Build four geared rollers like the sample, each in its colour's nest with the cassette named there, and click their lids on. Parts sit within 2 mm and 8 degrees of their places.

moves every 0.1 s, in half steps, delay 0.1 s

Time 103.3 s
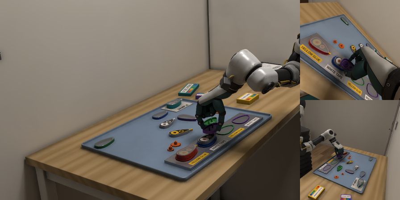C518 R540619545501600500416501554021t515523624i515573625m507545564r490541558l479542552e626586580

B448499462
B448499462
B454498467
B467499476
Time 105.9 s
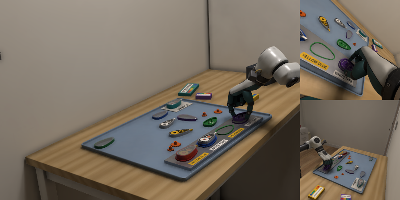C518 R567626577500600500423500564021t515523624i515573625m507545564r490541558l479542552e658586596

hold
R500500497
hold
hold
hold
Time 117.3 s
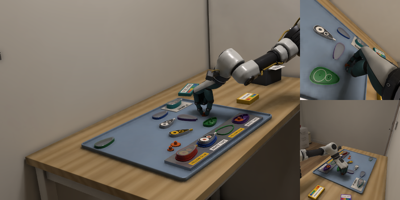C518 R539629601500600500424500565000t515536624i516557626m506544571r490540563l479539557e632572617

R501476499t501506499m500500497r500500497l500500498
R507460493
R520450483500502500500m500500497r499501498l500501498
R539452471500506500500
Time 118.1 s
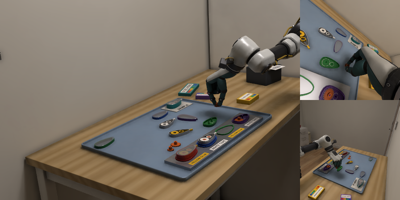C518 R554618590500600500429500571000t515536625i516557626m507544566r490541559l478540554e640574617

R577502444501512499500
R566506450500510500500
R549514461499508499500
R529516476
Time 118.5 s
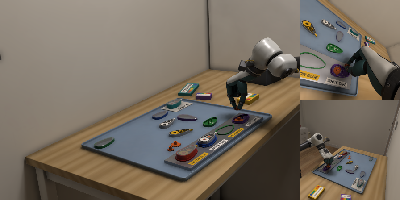C518 R568619581500600500435500576000t515536625i516557626m507544566r490541559l478540554e654585600

R511514489
R503508497
hold
hold
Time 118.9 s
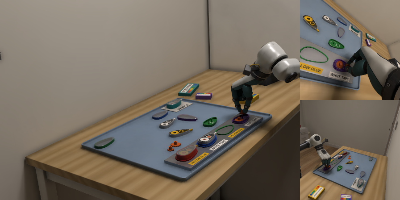C518 R569622580500600500435500576000t515536625i516557626m507544566r490541559l478540554e656586597

R500498497
hold
R500498497500502500500
R500500497501508501500
R500502497501512501500
R500504497500510500500
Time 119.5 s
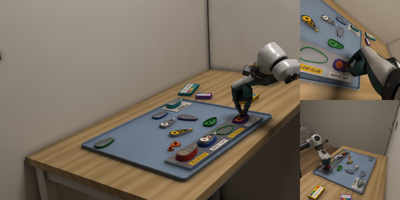C518 R569622580500600500439500579000t515536625i516557626m507544566r490541559l478540554e656587595

R499506499
R499506499
R500506497
R501508499
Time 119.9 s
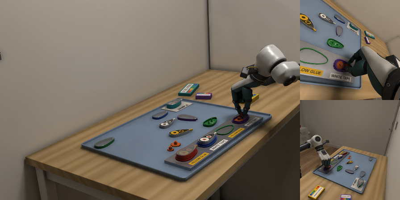C518 R569624580500600500440500580000t515536625i516557626m507544566r490541559l478540554e656587594

R501508499
hold
hold
R500498497
hold
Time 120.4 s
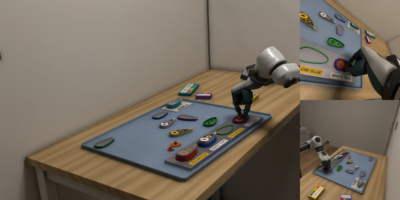C518 R569625580500600500440500580000t515536625i516557626m507544566r490541559l478540554e657587594

hold
Rt500503499i500497499
Rt500499500i500499500
Rt500498500i500502500
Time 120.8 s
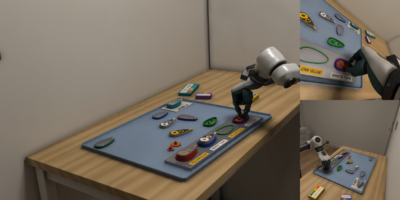C518 R569625580500600500440500580000t515535625i516557626m507544566r490541559l478540554e657587594

Rt500496500i500504500
Rt500493500i499509500m500500502r500500502l500500501
Rt500493500l500499503
Rt500493500i499506500m500500502l500499504
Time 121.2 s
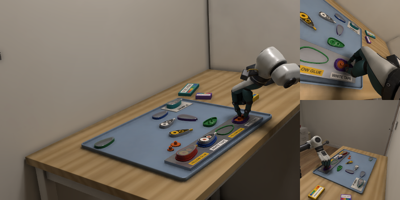C518 R569625580500600500440500580007t515530625i516561625m507544567r490541560l478540554e657587594

Rt500498500i499505500m500500502r500500502l501499504
Rt500501500i500501500m500500502r500500502
Rm500500502r500500502
R500488497i500499500m500500502r500500502l500500501
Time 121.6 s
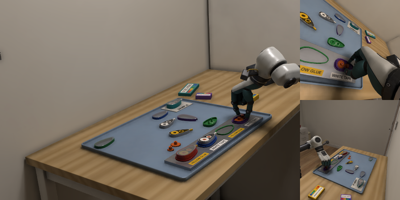C518 R569625580500600500440500580013t515527625i515566625m507544570r490541563l479539559e657587594

R500472497m500500502r500500502
R490464501t500488500i500511500m500500502r500500502
R473468507500498500500m499500502
R451478516501496499500m499500502r500499501
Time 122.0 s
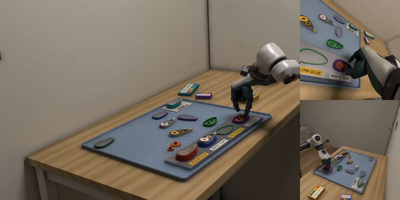C518 R568620580500600500440500580020t515523625i515571626m507544572r490541565l478539559e653586597

R425486525500494500500m500500502
R408492533500492500500
R397494536500490500500
R393494538500490500500
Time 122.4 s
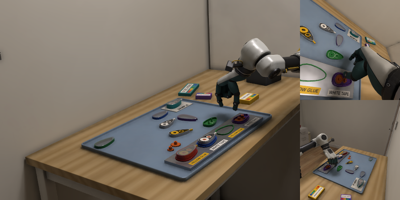C518 R552618586500600500436500577030t515516625i515577626m506544574r490540566l478539559e636581606

R393494538501490501500
R396494538501490501500
R396496538501490501500
R393498538500492500500
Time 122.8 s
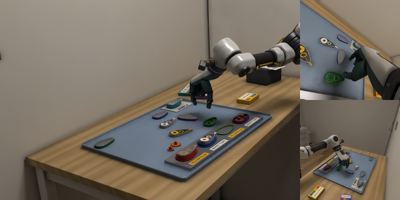C518 R531618594501600500431500572030t515516625i515577626m506544574r490540566l478539559e621576607

R393500538499492501500
R397500536500490503500
R404502535501490501500
R418504529501492501500
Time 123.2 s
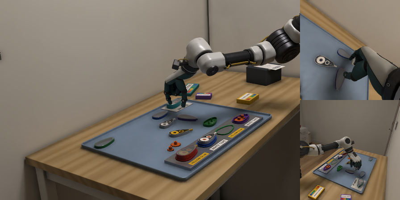C518 R509618603501600500427501568030t515516625i515577626m506544574r490540566l478539559e605572598

R438504520501494501500
R463504509
hold
R499498499
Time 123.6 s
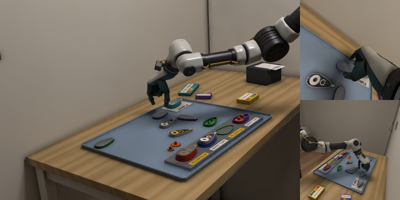C518 R497620607501600500425501566030t515516625i515577626m506544574r490540566l478539559e597569591

R504498499
hold
hold
hold
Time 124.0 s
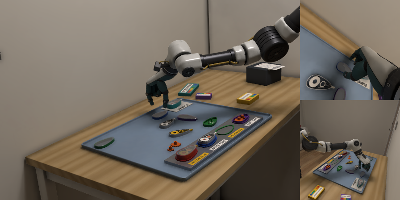C518 R497620607501600500425500566030t515516625i515577626m506544574r490540566l478539559e597569591

R503494500
hold
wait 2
R506512500500498500500
R506530500
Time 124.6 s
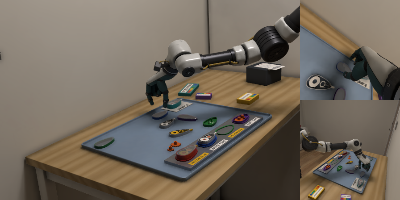C518 R497620607501600500424500566030t515516625i515577626m506544574r490540566l478539559e597569591

R506540500
R501534499
R501526499
R503518500t500507500i500495500
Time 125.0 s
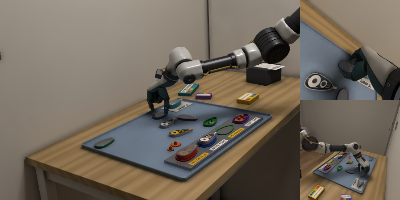C518 R497628607501600500424501565030t515516625i515577626m506544574r490540566l478539559e597570588

R503508500
Ri500495500
Rt500505500i500494500
Rt500505500
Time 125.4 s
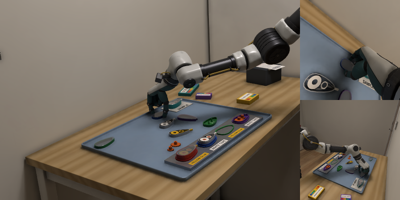C518 R497630608500600500424500565022t515522625i515575626m507544574r490540566l478539559e597570587

Rt500502499i500496499
Rt500506498i501492498m500500498r500501498l501500498
Ri501491498m500500497r500500497
R504490499t500507499m500500497l501500497
R504476499m500500497r500500497
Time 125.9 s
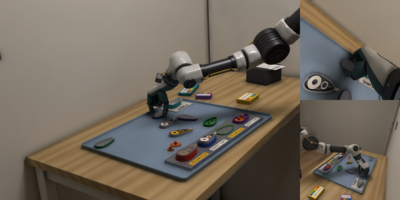C518 R497630608500600500424500565020t515524624i515574625m507544572r490540564l479539558e597570588

R506460491m500500497r500500497l501500497
R514448477m500500497
R524450456m500500497r500500497l500500498
R533458435
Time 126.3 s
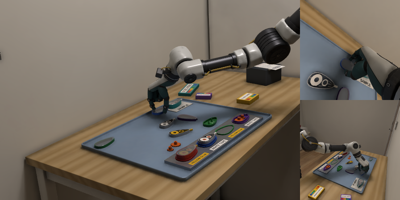C518 R499622604501600500424500565020t515523624i515573625m507544568r490540561l479539555e600571591

R542474420500498500500m500500497r500501498l500501499
R546484411
R546492408
R546496405t501507499r500501499l500501499
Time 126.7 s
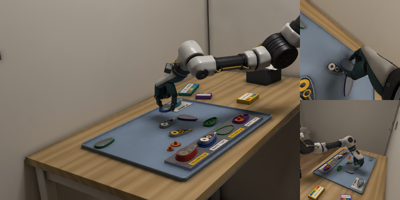C518 R507618588500600501423500564021t515523624i515573625m507544565r490541559l479540553e606578586

R547496406
R547496406
R547498406
R547498406
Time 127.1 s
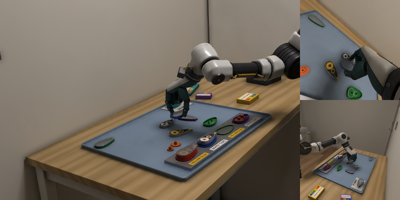C518 R516618569500600501423500564020t515523624i515573625m507544565r490541558l478541552e613584573

R546498408
R547500406
R547500409
R545502412
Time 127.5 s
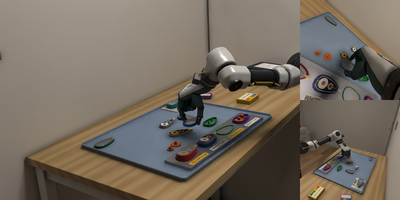C518 R525618550500600500423500564020t515523625i515573625m507544565r490541558l478541552e620587557

R536504426
R529510445
R518510467
R508510486
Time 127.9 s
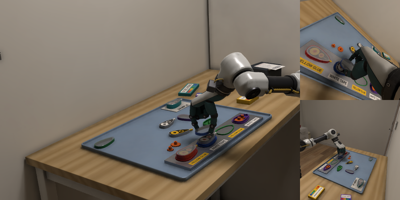C518 R532620536500600501423500564020t515523625i515573625m507544565r490541558l478541552e625588547

R503508497
hold
hold
hold
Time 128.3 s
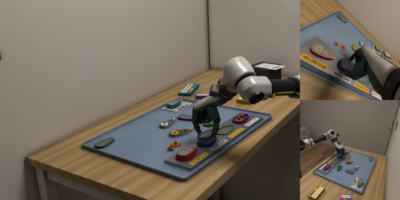C518 R532622536501600500423500564020t515523625i515573625m507544565r490541558l478541552e625588547

hold
R501498499
R501500499500498500500
R501502499
R503504500
R503504500
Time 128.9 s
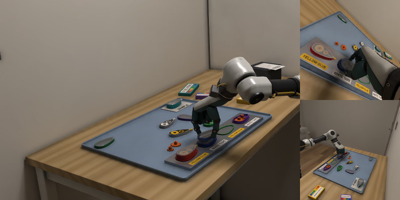C518 R532622535501600500423500564020t515523625i515573625m507544565r490541558l478541552e626588547

R503504500
R501504499
R501504499
hold
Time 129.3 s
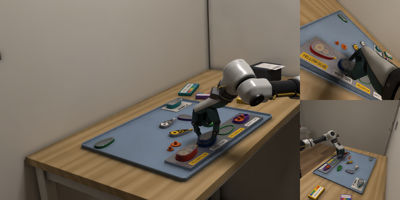C518 R532624535501600500423500564020t515523625i515573625m507544565r490541558l478541552e626588547

hold
hold
Rt500504499i500496499
Rt500501500i500499500
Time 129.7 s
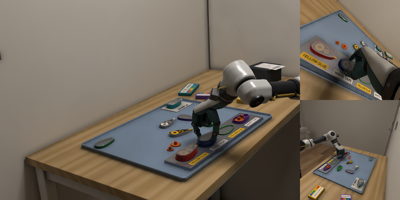C518 R532624535501600500423500564021t515523624i515573625m507544565r490541558l478541552e626588547

Rt500498500i500502500
Rt500496500i500504500
Rt500491500i500508500m500500502r500500502l500500502
Ri500506500m500499506r500500503l500500503
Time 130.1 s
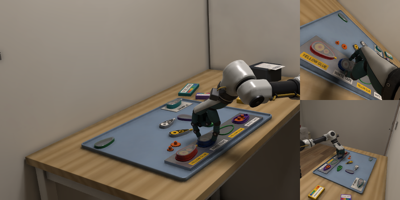C518 R532624535501600500423500564027t515519625i515578625m507544565r490541558l478541553e626588547

Rt500495500i500502500m500500506r500500504l500499503
Rm500500506r500500502l500500503
R503490500m500500504r500500502l500500502
R503478500r500500502l500500502
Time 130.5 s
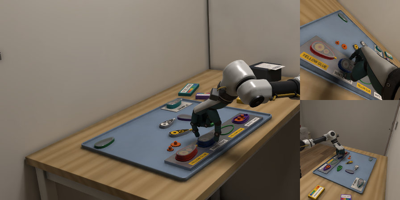C518 R532624535501600500423500564033t515514625i515580625m507543573r490541562l478541557e626588547

R493474507
R478480520r499500502
R469490529l500500501
R472496529r500500502
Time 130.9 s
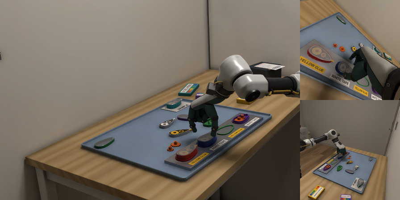C518 R528621539501600500423500564033t515514625i515580625m507543574r490541564l478540558e622587550

R482502519
R493504507r500499501l501499501
R500504503r500499501
R503506500
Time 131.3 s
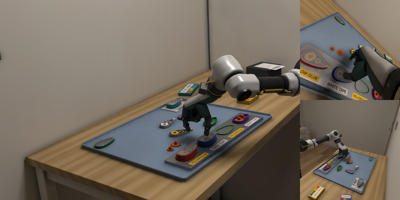C518 R525622541501600500423500564033t515514625i515580625m507543574r490540566l479539559e620587552

R503508500
R503510500
R503516500
R504520499
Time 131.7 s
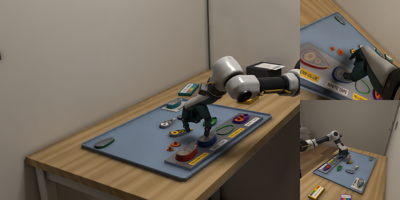C518 R525622542500600500423500564034t514513624i515580625m507543574r490540566l479539559e619586552

R504522499t501501500
Rt501502500
hold
hold
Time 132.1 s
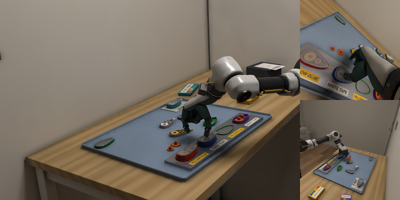C518 R525623542501600499423501564034t514513624i515580625m507543574r490540566l479539559e619586553

R506504500t502502501
R504488501t501506501i500495500
R496478513
R485474527t499501500i500498500
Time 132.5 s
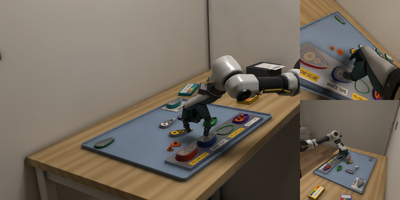C518 R525621543501600500423501564027t515517625i515576625m507543574r490540566l479539559e619587553

R474476550t500506499i501494499m500500499r500500498l500500499
R464480568500498503500t500501500i500499500m500500501r499500500l500499500
R457486581r500500501
R454492587500498500500r500500501l500500501
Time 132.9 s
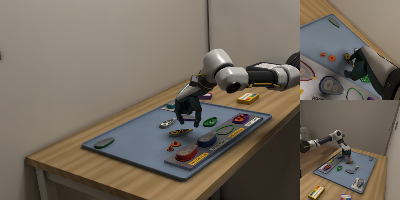C518 R518618556500600500422500563024t515519625i515574625m507543574r490540566l478539559e613585564

R453494588500498500500t500499500
R454496587
R455498585501498501500
R458500577
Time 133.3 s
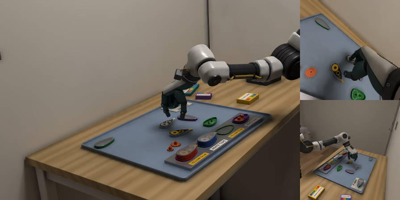C518 R508618574501600500421500562025t515519625i515575625m507543575r490540566l478539560e606580577

R468502561
R479504541
R490502521
hold
